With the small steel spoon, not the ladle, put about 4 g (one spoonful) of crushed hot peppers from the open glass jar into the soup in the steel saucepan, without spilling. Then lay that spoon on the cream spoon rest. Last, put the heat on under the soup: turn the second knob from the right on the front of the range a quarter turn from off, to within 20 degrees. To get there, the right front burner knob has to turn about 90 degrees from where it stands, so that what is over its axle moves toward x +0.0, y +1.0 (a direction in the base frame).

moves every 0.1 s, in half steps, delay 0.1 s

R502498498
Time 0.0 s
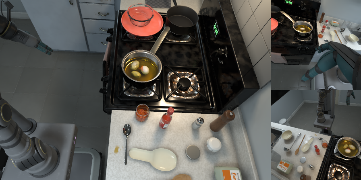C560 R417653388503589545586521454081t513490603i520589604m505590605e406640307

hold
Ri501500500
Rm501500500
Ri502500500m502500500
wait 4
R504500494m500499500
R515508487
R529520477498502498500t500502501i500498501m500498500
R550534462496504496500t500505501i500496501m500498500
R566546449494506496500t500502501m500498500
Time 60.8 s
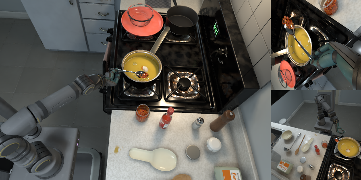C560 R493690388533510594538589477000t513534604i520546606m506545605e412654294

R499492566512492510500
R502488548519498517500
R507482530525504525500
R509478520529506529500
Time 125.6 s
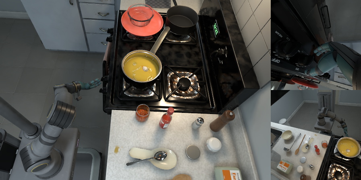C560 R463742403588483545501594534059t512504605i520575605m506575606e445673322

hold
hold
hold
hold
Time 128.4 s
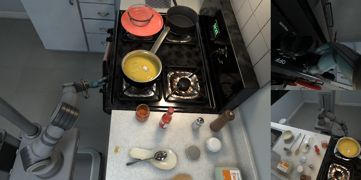C560 R473742406588483545501594534038t513514605i520565605m506564606e448674321

Rt504538485i498480495m499482493
Rt504538484i498479494m500481493
R502500498498500502500t504540482i498476493m500478492
R502500498492500502500t504538483m500479492
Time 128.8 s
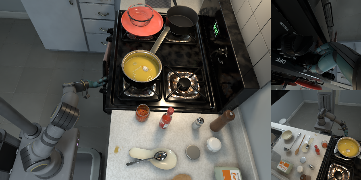C560 R473742406588482545501594535033t513517604i520564605m505563605e448674321

R502498496484500501500t503534487i497479495m499482494
R502498496472500501500t502529490i497483496m499485495
R504496496464500501500t500522494i498487498m499489497
R504496498458500500500t499515497i499490499m500492498
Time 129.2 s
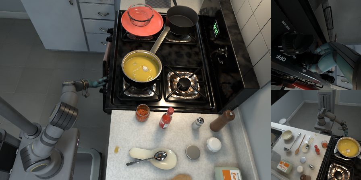C560 R473742406588486546501596527034t514517604i520564605m505562605e447674321

R504496498456500500500t498511498i500492499m500494499
R504496498454500502500t498509498i500493498m501495498
R502494498454500502500t498510498i500492498
R502494498454500502500t498516497i499490498m500492498
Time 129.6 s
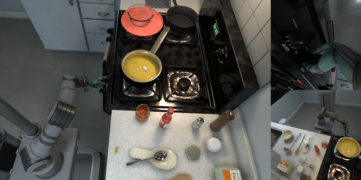C560 R473742406588498548500600502035t514515604i520564606m505563606e446673322

R502494498454500500500t500525493i499486497m500488496
R502494498454500500500t502536487i498479495m499482494
R502494498454500500500t502536486m499481493
R502494498456500500500t502535487
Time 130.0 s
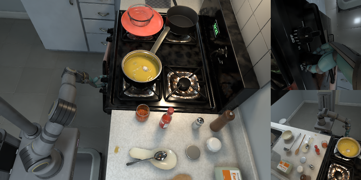C560 R473742406588512547500597475034t513517604i520564605m505563605e445675325

R502494498456500500500t502532488i498481495m500483494
R502496498456500500500t501528491i498483496m501486495
R502496500456500500500t501523493i499486497m501488496
R502496500456500500500t500520495i499488498m501490497
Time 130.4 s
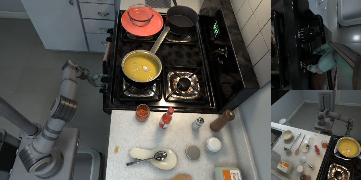C560 R473742406587525542499587450034t512517604i520564605m504562605e445679331

R502496500456500500500t500517496i499489498m501491497
R502494500456500500500t500516497i499490498m501492498
R502496500456500500500t500513497i499491498m500493498
R502494500456500500500t500517496i499489498m500492497
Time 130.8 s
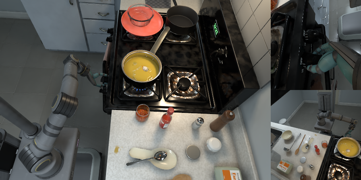C560 R473742406587536534499570429035t512516604i520564605m505562605e443684337

R502496500454500500500t499523494i499485497m500488496
R502496502454500500500t500530491i499482496m500484495
R502498502456500500500t500533488i499481495m500483494
R504498502464500501500
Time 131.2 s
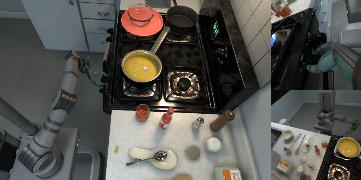C560 R473741406587544523498549413034t513516604i520563605m505562605e439691344

R504498500472500499500t500530490i498483496m500484494e471530527
R502498500484500499500t500527491i498484496m500485495
Rt499524493i498486497m500488496
Rt499520495i499488498m500489497
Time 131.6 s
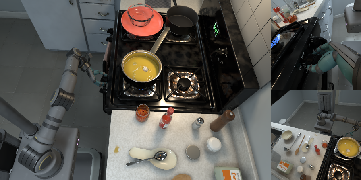C560 R473741407587547514498532405033t513517604i520563605m505562606e434697349

Rt498517496i499489498m501491497
Rt498515496i499490498
Rt498514497i499491498m501492497
hold
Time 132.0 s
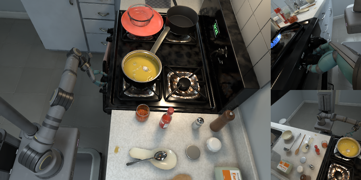C560 R473741407587547514498531405034t513516604i520564605m505563606e434697350

Rt499519496i499488498m500490497
Rt499524493i498486497m500487496
Rt500528491i498484496m500485495
hold
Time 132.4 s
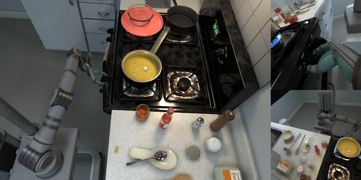C560 R473741407587547513498531405034t513516604i520563605m506563605e434697350

Rt500521495i499488498m500489497
Rt500507499i500496500m500496499
Rt500499500i500501500m500501500
Rt500498500i500501500m500501500
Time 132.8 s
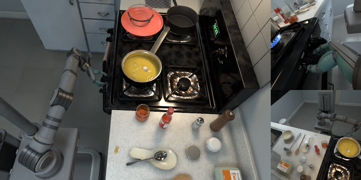C560 R473741407587547514498531405035t512516604i520564605m506563606e434697350

Rt500498500i500502500m500502500
Rt500498500i500502500m500502500
Rt500494500i500505500m500505500
Rt500491500i499509500m500509500
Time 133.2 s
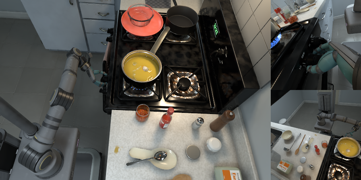C560 R473741407587547514498531405040t513514604i520566605m506566606e434697350

Ri500506500m500507500
Ri500503500
hold
hold
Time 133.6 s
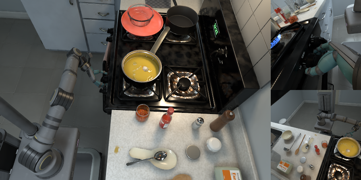C560 R473741407587547514498531405055t512506604i520574606m506574606e434697350

hold
R494494496
R484490493t500499500i500501500
R470482493e480476497
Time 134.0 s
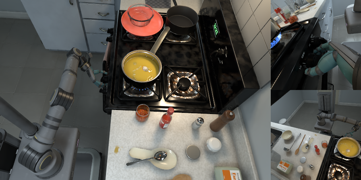C560 R473741407587547514498531405056t513505604i520574606m506574606e434697350

R458476492t500498500i500502500m500501500e472470497
R452470490i500501500e466466497
R452472490i500501500m500502500e468470495
R460476490e472476495
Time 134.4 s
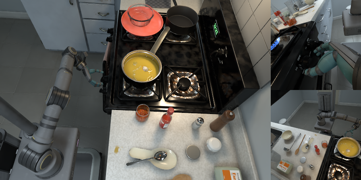C560 R467738406587547514498531405058t512504604i520575606m506574606e430692349

R470482493e478484497
R482488495e488492500
R494494496e494496500
hold
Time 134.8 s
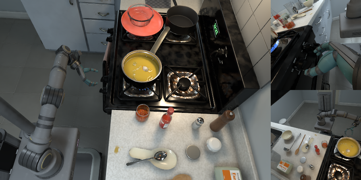C560 R461734405587547514498531405060t512503604i520575606m506576606e426689348

hold
hold
hold
hold
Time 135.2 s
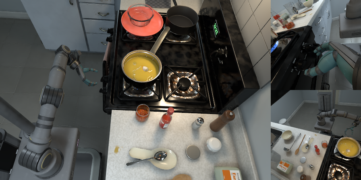C560 R460734405587547514498531405060t512503604i520575606m506576606e426688348

hold
hold
hold
hold
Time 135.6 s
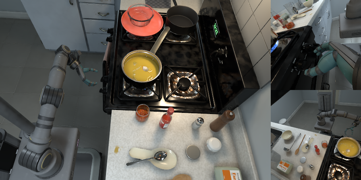C560 R461734405587547514498531405060t512503604i520575606m506576606e426688348

hold
hold
hold
hold
